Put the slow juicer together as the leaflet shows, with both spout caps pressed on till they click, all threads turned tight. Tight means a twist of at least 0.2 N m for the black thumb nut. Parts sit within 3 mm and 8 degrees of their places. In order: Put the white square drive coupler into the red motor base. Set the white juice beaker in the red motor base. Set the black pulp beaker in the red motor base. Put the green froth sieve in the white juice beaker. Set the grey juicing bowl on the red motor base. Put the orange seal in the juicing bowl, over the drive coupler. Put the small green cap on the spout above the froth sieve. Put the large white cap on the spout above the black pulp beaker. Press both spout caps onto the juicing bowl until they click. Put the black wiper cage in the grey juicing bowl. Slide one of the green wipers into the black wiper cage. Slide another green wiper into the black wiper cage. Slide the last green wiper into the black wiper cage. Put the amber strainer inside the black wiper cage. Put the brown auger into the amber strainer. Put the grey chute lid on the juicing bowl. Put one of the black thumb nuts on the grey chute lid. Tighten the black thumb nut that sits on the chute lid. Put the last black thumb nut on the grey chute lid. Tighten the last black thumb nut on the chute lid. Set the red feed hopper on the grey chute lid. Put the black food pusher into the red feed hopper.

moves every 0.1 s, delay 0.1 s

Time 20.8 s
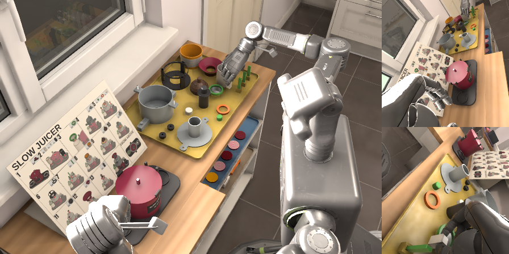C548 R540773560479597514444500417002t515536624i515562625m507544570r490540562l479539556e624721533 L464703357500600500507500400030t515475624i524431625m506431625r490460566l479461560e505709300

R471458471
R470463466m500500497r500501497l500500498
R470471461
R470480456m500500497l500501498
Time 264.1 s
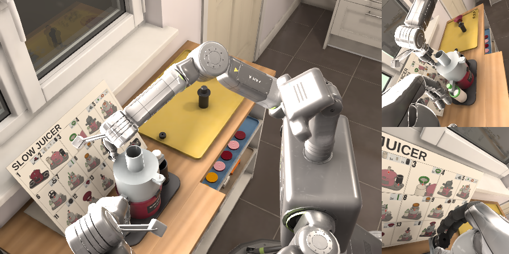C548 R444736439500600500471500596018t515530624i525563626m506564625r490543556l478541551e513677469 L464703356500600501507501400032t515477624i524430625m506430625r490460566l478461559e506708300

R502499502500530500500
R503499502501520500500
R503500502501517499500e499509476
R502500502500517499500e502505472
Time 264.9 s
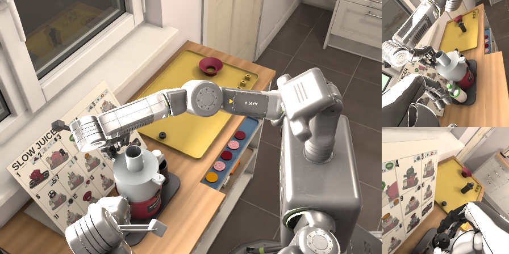C548 R444736439500600500533500594018t516529624i525563625m506563625r490543556l478541551e508689447 L464703356500600501507501400032t515477624i524430625m506430625r490460566l478461559e506708300

Rt503522493i497486496m500492497
Rt504524492m499491497
Rt504525491i497485495
Rt502513496i498492497m500495498
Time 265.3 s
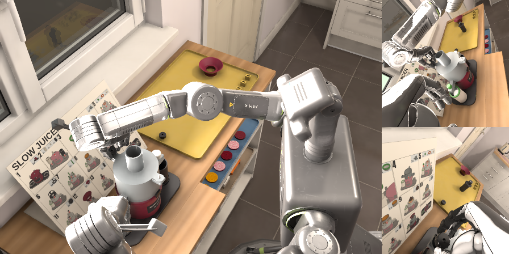C548 R444736439500600500535500594018t516530624i524563626m506563625r490543556l478541551e508690445 L464703356500600501507501400032t515477624i524430625m506430625r490460566l478461559e506708300

Rt500499500i500500499m501500500
Rt500499500i500501500m501501500
Rt500499500i500501500m500502500
R501499501500493500500t500499500i500502500m500502500
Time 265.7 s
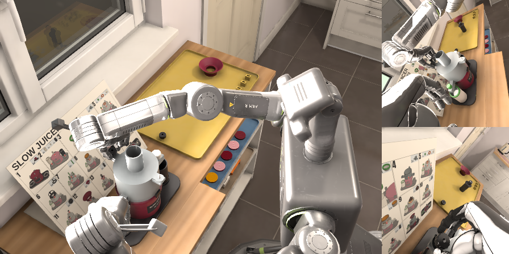C548 R444736439500600500535500594022t516527624i524565626m507564625r490543556l478541551e508690445 L464703356500600501507501400032t515477624i524430625m506430625r490460566l478461559e506708300

R502500501500481500500t500498500i500502500m500503500
R503499502500471500500t500494500i500507500m500506500r500499504l500500502e505473533
R503498501500465500500t500496500i500505500l500499503e504479540
R502498501499457500500m500503500r500498507l501498506e503487550
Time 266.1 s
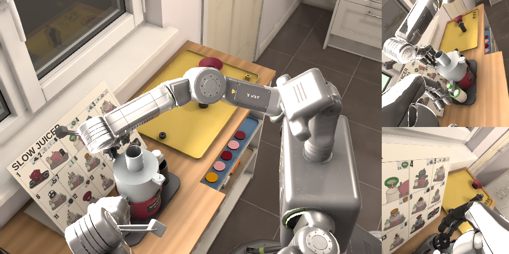C548 R444736439500600500507500600031t516524624i524570626m506569625r490542558l478541552e510682452 L464703356500600501507501400032t515477624i524430625m506430625r490460566l478461559e506708300

R501498501500449500500i499500500r500500504
R501498501500445500500r500501503l500500503
R502498500500445500500r500500502l500500502
R503499500499445500500l500500502e515496552
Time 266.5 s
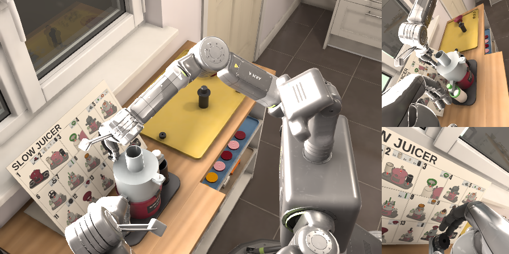C548 R444736439500600501440500580033t515523624i524571626m506571625r490542563l478540557e513676473 L464703356500600501507501400032t515477624i524430625m506430625r490460566l478461559e506708300

R502500501499445500500
R501499502499444500500r500499501
R501501502499445500500e510521546
R501500502500448500500r500499501
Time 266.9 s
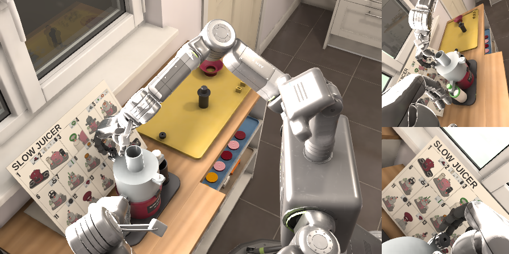C548 R444735439500600500401500514033t515522624i523571626m506571625r490541565l478540559e519677494 L464703356500600501507501400032t515477624i524430625m506430625r490460566l478461559e506708300

R501500501500450500500
R501500501499452499500
R500500502499453499500
R500501502499454499500
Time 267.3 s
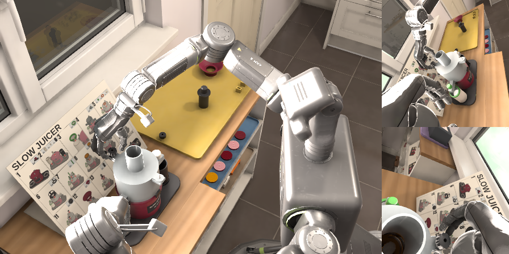C548 R444735439500600500415500447033t515523624i523571626m506571625r490540566l479540559e521688507 L464703356500600501507501400032t515477624i524430625m506430625r490460566l478461559e506708300

R501501502500453500500
R501500501500451500500
R501499500500448500500
R501500499499448500500
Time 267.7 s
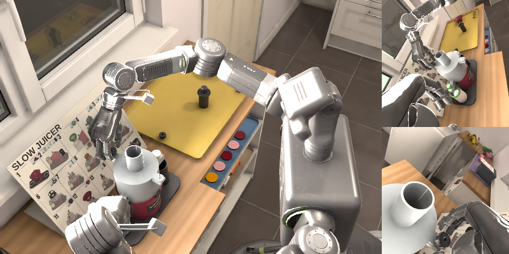C548 R444736440500600500466500406033t515523624i523571626m506571625r490540566l479540559e515701505 L464703356500600501507501400032t515477624i524430625m506430625r490460566l478461559e506708300

R501500499499455500500
R501500500500465500500
R502499501502471500500
R502499501501475500500
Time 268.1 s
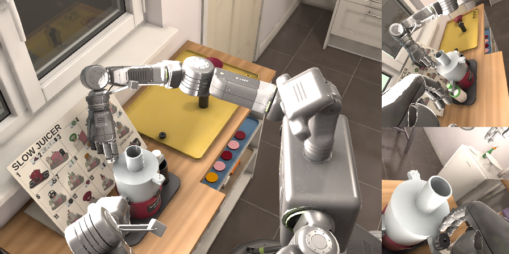C548 R444736439500600499524499403033t515523624i523571626m506571625r490540566l479540559e506705487 L464703356500600501507501400032t515477624i524430625m506430625r490460566l478461559e506708300

R502499501501484500500
R502499501
hold
hold
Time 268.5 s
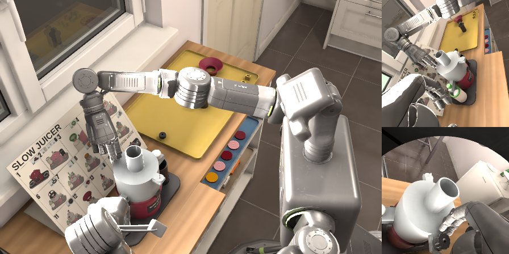C548 R444736439500600500542499409033t515523624i523571626m506571625r490540566l479540559e503703472 L464703356500600501507501400032t515477624i524430625m506430625r490460566l478461559e506708300

hold
hold
Rt500503500i500496500m500497500
Rt500509500i500494500m500491500
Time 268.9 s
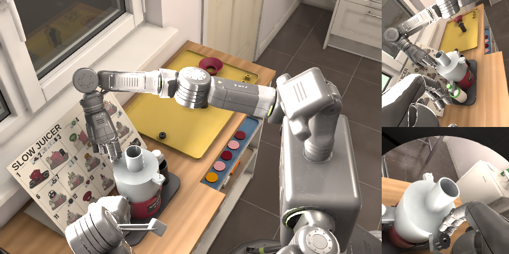C548 R444736439500600500542500409033t515523624i523571626m506571625r490540566l479540559e503703472 L464703356500600501507501400032t515477624i524430625m506430625r490460566l478461559e506708300

Rt499510500i500494500m500495500
Rt499504500i500494500m500495500
Rt500504499i500497499m500497499
Rt502515495i499492497m499491496r500501498l500500498
Rt503526490i498488495m499487494r500500497
R502499501500502500500t502523491i498489496m499489495r500500497l501500497
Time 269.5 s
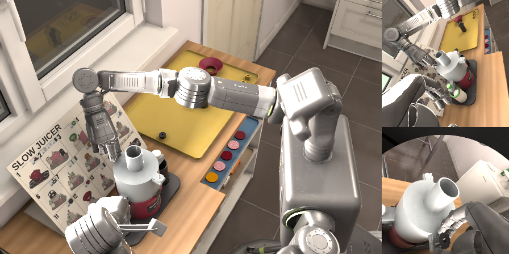C548 R444736439500600500542500409020t515529624i524564625m506564625r490540565l478540559e503703472 L464703356500600501507501400032t515477624i524430625m506430625r490460566l478461559e506708300

R502499501500511500500t501518494i499491497m500491497r500500497e505501526
R503499501500521500500r500500497l501501498
R503498502499527500500t502519493i499490497m500491496r500500497l500501498
R503498501499530501500t504522492i498489497m500489495r500500497l500500498
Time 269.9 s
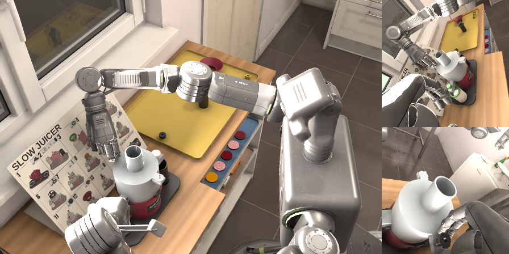C548 R444736439501600501528501404018t514530624i524563625m506564625r490540561l479540555e505703482 L464703356500600501507501400032t515477624i524430625m506430625r490460566l478461559e506708300

R502498501500539501500t505525490i498488496m500487494l500500498e519497547
R502498500500549500500t505526490i497487496r500501497l500501498
R502498501499552500500l500501498
R502498500499551501500e523474527
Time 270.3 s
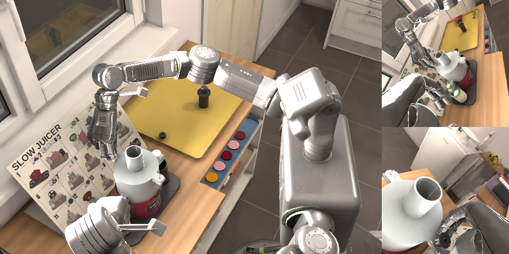C548 R444736439501600501476501403018t515530624i524563625m507564625r490540558l479541553e512702501 L464703356500600501507501400032t515477624i524430625m506430625r490460566l478461559e506708300

R502498500499548501500r499501499l500501499
R502498500500547501500e516463503
R502498500500547501500t505525491i499488496r500502499
R502498500500549501500
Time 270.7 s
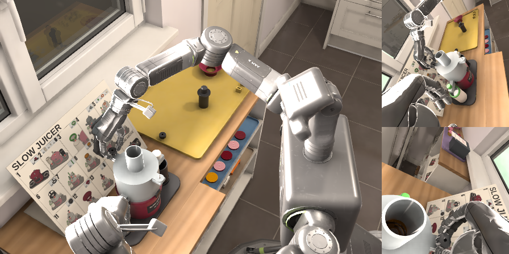C548 R444736439501600500420501440018t514531624i523564625m507564625r490542556l478542551e520691508 L464703356500600501507501400032t515477624i524430625m506430625r490460566l478461559e506708300

R501498500500549500500e501467473
R501498500500551500500t504523491m499487495
R501498500501555500500
R501498500501557501500e487483448
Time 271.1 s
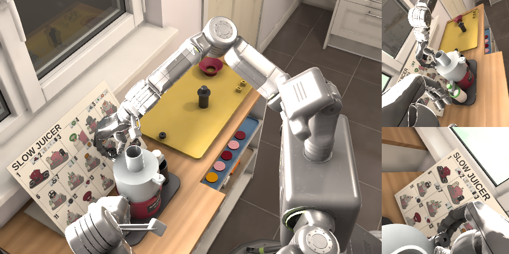C548 R444736439501600499400501504018t515531624i525564625m507564625r490543556l478542551e521678498 L464703356500600501507500400032t515477624i524430625m506430625r490460566l478461559e506708300

R501498500501557501500t504522492i497488496m499488495
R501498501501557500500e484499442
R501499501501557500500
R501498500501557500500t503519493i498490496m499490496
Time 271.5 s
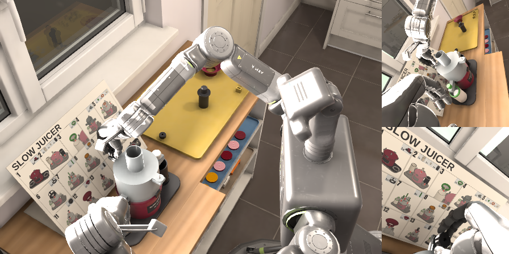C548 R444736439500600499432501574018t516531624i524564625m507564625r490543556l478542551e516674478 L464703356500600501507501400032t515477624i524430625m506430625r490460566l478461559e506708300

R501498500500553500500t503517495i498491497m499492497e477538457
R502498501500540500500t503519493i498489496m500490496
R502499503500527500500t503524491i498487496m500488495e488529481
R502498502501518500500t503523491i498488496m500489495
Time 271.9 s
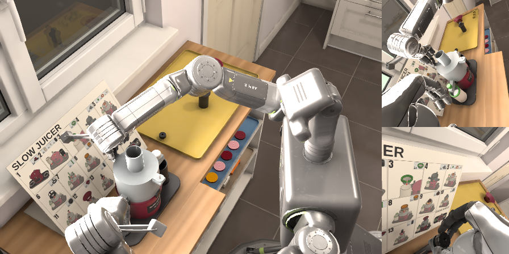C548 R444736439500600500497500600018t516530624i523564625m506564625r490543556l478542551e508685461 L463703356500600501507501400032t515477624i524430625m506430625r490460566l478461559e506708300

R502499502500517500500t502518494i499490497m500491497e498509476
R502499502500516500500e501501469
R502500502500517500500t502520493e504503466
R502499501500514500500t502521493i498489497m499491496e503508468
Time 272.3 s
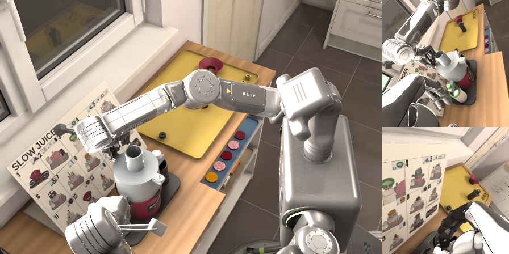C548 R444736439500600500523500597018t517530624i524564625m507563625r490543556l478542551e507688453 L464703356500600501507501400032t515477624i524430625m506430625r490460566l478461559e506708300

R501498501
hold
Rt501518494i498491497m500492497
hold
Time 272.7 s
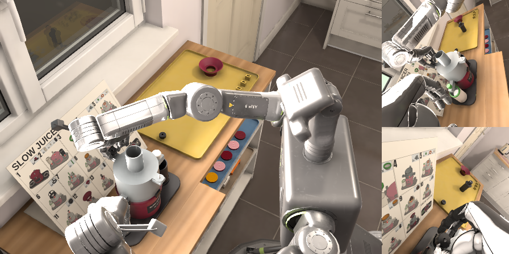C548 R444736439500600500534500594018t516530624i524564625m506563625r490543556l478542551e508690445 L464703356500600501507501400032t515477624i524430625m506430625r490460566l478461559e506708300

hold
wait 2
R503498503
hold
Rt501520493i499490497
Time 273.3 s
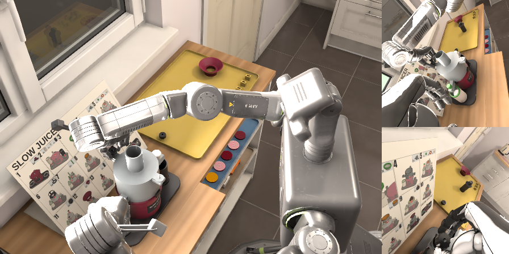C548 R444736439500600500534500594018t516530624i523564625m506563625r490543556l478542551e508690445 L464703356500600501507501400032t515477624i524430625m506430625r490460566l478461559e506708300

Rt502522492i499489497m499490496
Rt502525491i498488496m499489495
Rt502523492i498489497m500490496
Rt501510498i499496499m500496499
R502498502500501500500t500499500i500501500m500501500
Rt500499500i500501500m500502500
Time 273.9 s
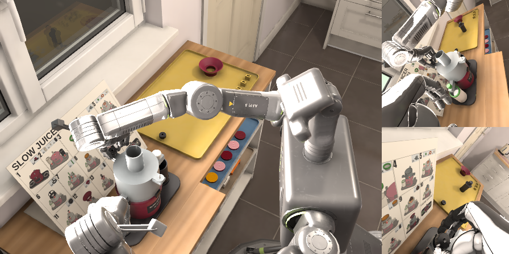C548 R444736439500600500534500594019t516529624i524564625m506563625r490543556l478542551e508689446 L464703356500600501507501400032t515477624i524430625m506430625r490460566l478461559e506708300

R502499501500499500500t500499500i500502500m500502500
R502500502500489500500t500499500i500503500m500502500
R502500502500476500500t500497500i500505500m500505500e505475527
R503499501500468500500t500495500i500505500m500505500r500499502l500500503e505476538
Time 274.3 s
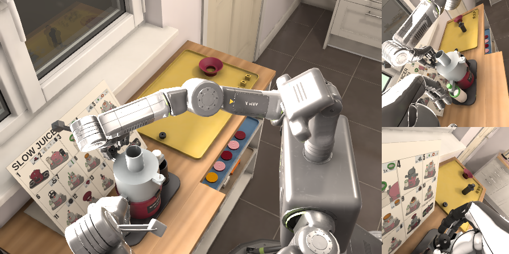C548 R444736440500600500526499597025t516526625i524567625m506566625r490543556l478542551e508688447 L464703356500600501507501400032t515477624i524430625m506430625r490460566l478461559e506708300

R503499500499461500500t499495499r500498506l501498505e505483548
R501498500499453501500t499498500r500498504l501497506e507486554
R501498500499447501500m500501500r500497504l500499503
R502498500500445500500r500498503l500500502
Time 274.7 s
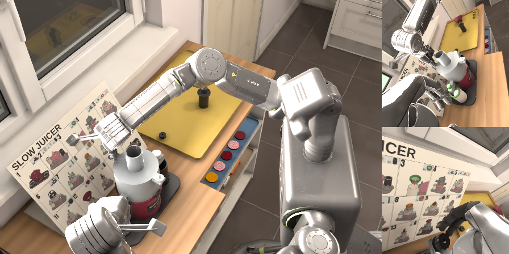C548 R444736439500600500467500594034t515521624i524571625m506571625r490541561l479540557e511679466 L464703356500600501507501400032t515477624i524430625m506430625r490460566l478461559e506708300

R502499501500445500500t500501500r500499503l500500502e515492550
R502499501500445500500
R502499501499446500500r500500502
R501500502499445500500r500501501e512517548
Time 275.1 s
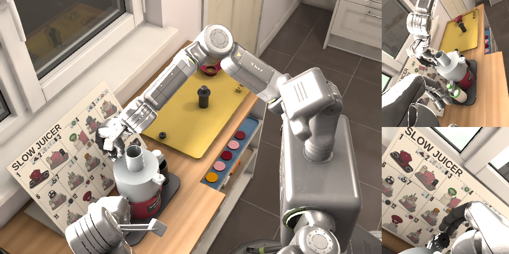C548 R444736439500600501410500544033t515522624i524571625m506571625r490539564l478540559e517676487 L464703356500600501507501400032t515477624i524430625m506430625r490460566l478461559e506708300

R501500502499446500500r500501501l500499501
R501500502500448500500r500501501
R501500502500451500500
R500500502499453500500
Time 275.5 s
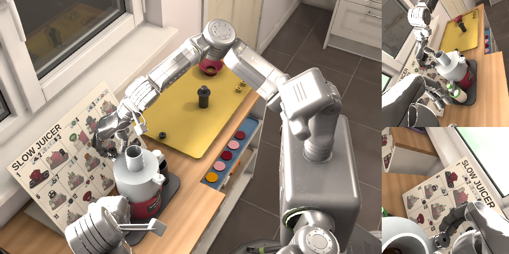C548 R444736439500600501404500472033t515522624i524571625m506571625r490540566l478539560e521684504 L464703356500600501507501400032t515477624i524430625m506430625r490460566l478461559e506709300

R500500501499454499500l501500500
R500500501500454499500
R501501501500452500500
R501500501500450500500
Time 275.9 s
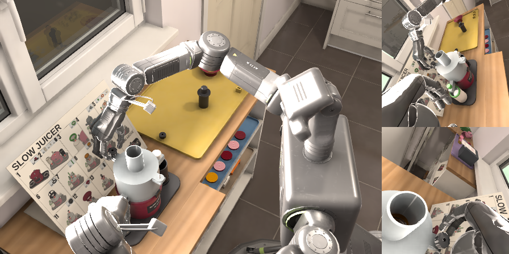C548 R444736440500600501441501419033t515522624i524571625m506571625r490540566l479539560e518697508 L464703356500600501507501400032t515477624i524430625m506430625r490460566l478461559e506709300

R501500501500447500500e475515461
R501499500500451500500
R501499499500457500500
R502500500501463500500
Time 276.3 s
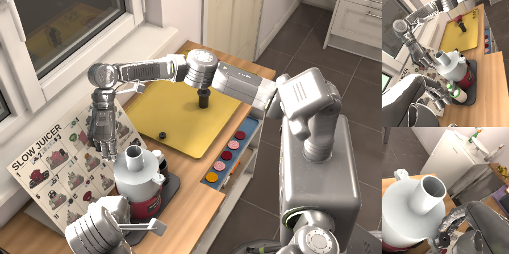C548 R444736440500600500506500400033t515522624i524571625m506571625r490540566l479539560e509704495 L464703356500600501507501400032t515477624i524430625m506430625r490460566l478461559e506708300

R502499500500473500500
R502499501501487500500
R502499502501496500500
hold
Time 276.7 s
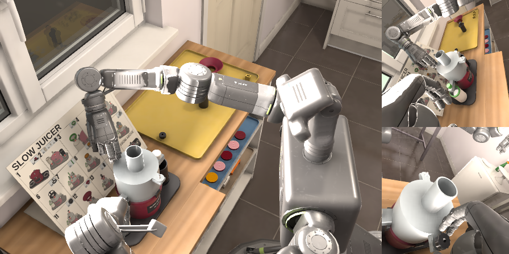C548 R444736439500600499537499407033t515522624i524571625m506571625r490540566l479539560e504704478 L464703356500600501507501400032t515477624i524430625m506430625r490460566l478461559e506708300

R502499501
Rt500503500i500497500m500497500
Rt500509500i500491500m500491500
Rt500504500i500498500m500499500
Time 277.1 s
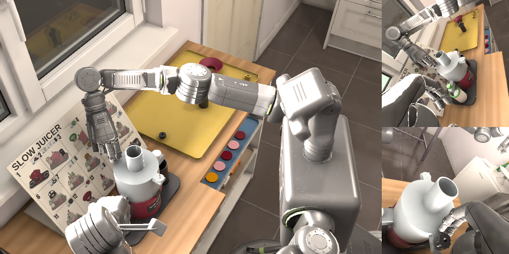C548 R444736439500600500537500407030t515524624i524569625m506569625r490540566l479539560e504703477 L464703356500600501507501400032t515477624i524430625m506430625r490460566l478461559e506708300

Rt501513497i499494499m500494498r500500498l500501498
Rt500504499i499497499m500497499r499500500l500501500
Rt501514496i499491498m500492498r500500498l500500499
Rt502524492i498486496m500488496r500500497l500500497
Rt503528489i498485495m500486494l501500497
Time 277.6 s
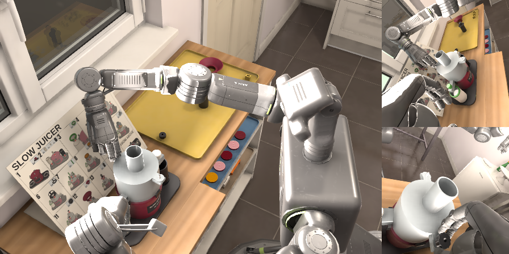C548 R444736439500600500537500407020t515529624i524564625m506564625r490540564l479539559e504703477 L464703356500600501507501400032t515477624i524430625m506430625r490460566l478461559e506708300

R502499501500503500500t503528489r500500497
R501499501500515500500t503528489i498486495r500500497l501501498
R502498501500528500500l500500498e513501546
R502498502500536501500r500500497l500500498
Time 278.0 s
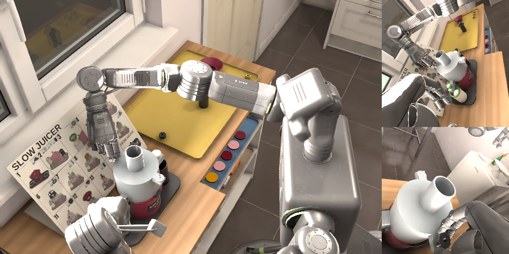C548 R444736439501600500525500403018t515530624i524563625m507564625r490540560l479540555e505704481 L464703356500600501507501400032t515477624i524430625m506430625r490460566l478461559e506708300

R502498502500544501500m499487495l500500498
R502498501499550501500t503526490i498486496r500501498l500501498e523490545
R502498501499552501500
R502498500499550501500t503525491i498487496m499488495r499501499l500501499e522473524
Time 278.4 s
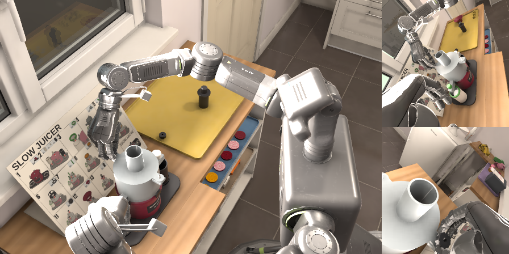C548 R444736440500600501463501407018t515530624i524563625m506564625r491541558l479540552e513702502 L464703356500600501507501400032t515477624i524430625m506430625r490460566l478461559e506709300

R501499500499548500500t503524491r499501499l500501499
R501498500499547500500t503523492i497488496e514464500
R501498501500547501500t503522492i497489496m500489495r500501499
R501499501500547501500r500501499
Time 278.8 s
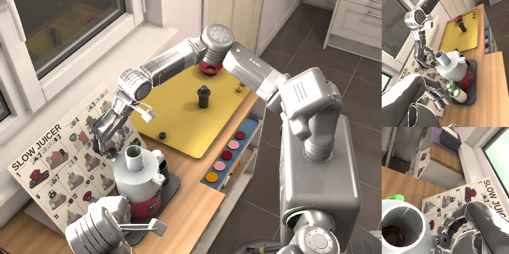C548 R444736439501600500413500450018t515530624i524563625m505564625r490542557l478542551e520691508 L464703356500600501507501400032t515477624i524430625m506430625r490460566l478461559e506708300

R501499501500549500500m500489496r500502499
R501498500500552500500t502523492i498487496e494473463
R501499500500554500500t502524491i498486495m500488495
R501499501500555500500e488483450
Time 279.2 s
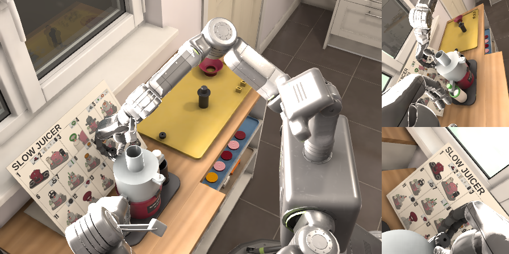C548 R444736439500600500401500517018t516530624i524564625m505564625r490543556l478542551e521678498 L464703356500600501507501400032t515477624i524430625m506430625r490460566l478461559e506709300

R501499501500556500500
R501498501500556500500i498487496
R501499501500555500500e484510447
R501498501500555500500e481521448
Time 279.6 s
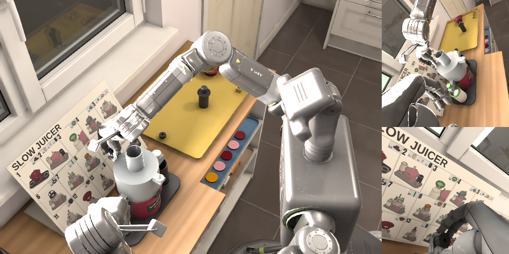C548 R444736439500600500442500581018t516530624i524564625m505563625r490543556l478542551e515675478 L464703356500600501507501400032t515477624i524430625m506430625r490460566l478461559e506708300

R501498501500553500500e478536456
R501499501500540500500e483537471
R502500502500526500500
R502499502501518500500t501517494i498491497m500493497l500500499
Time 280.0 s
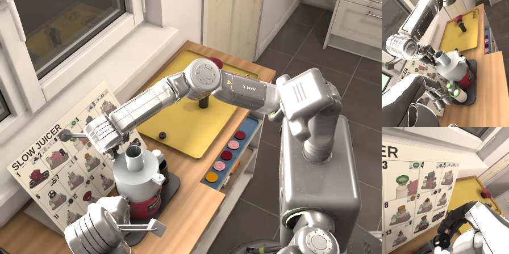C548 R444736439500600500502500600018t516530624i524563625m505563625r490543556l478542551e508686462 L463703356500600501507501400032t515477624i524430625m506430625r490460566l478461559e506708300

R502499502501517500500t501516495e500507474
R502500502500517500500e502502469
R502500502500517500500t501520494e504503464
R502498501500513500500t501522493i498489497m500492497
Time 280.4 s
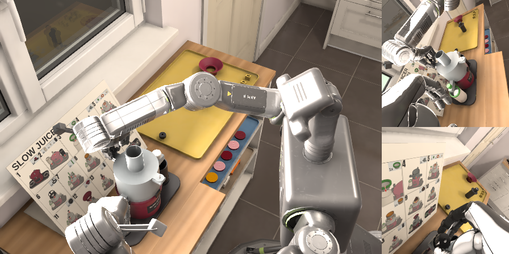C548 R444736439500600500527500596019t516529624i524563625m506563624r490544556l478542550e507689452 L464703356500600501507501400032t515477624i524430625m506430625r490460566l478461559e506708300

Rt502526490i498488496m500491496e502506484
Rt502526490i498486495m500488495
hold
Rm500489496
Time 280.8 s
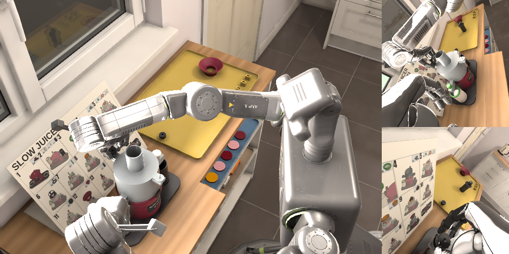C548 R444736439500600501534499594018t515530624i524563625m506563625r490544556l478542550e508690445 L464703356500600501507501400032t515477624i524430625m506430625r490460566l478461559e506708300

Rt501519494i498490497m500492497
Rt500507498i499497499m500497499
Rt500499500i500501500m500501500
R502499501t500499500i500501500m500501500
R502499501500498500500t500499500i500502500m500502500
R502500501500488500500t500499500i500502500m500502500
R502499502499475500500t500495500i500506500m500506500r500499501l500499501e505474530
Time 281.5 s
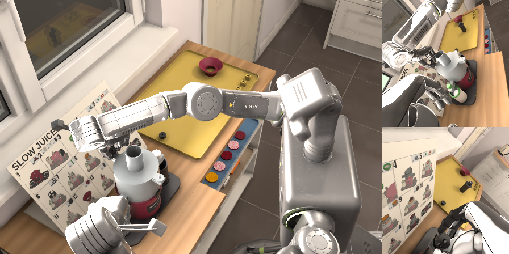C548 R444736439500600501534499594023t515527624i524565626m506565625r490544556l478542550e508690445 L464703356500600501507501400032t515477624i524430625m506430625r490460566l478461559e506708300

R503499502499468500500r500499502l500499503e505475539
R502499501499461500500r500499505l501498506e505483547
R501499500500452500500i500501500r500497505l501500504e506488552
R501498500500444501500r500498506l501500502
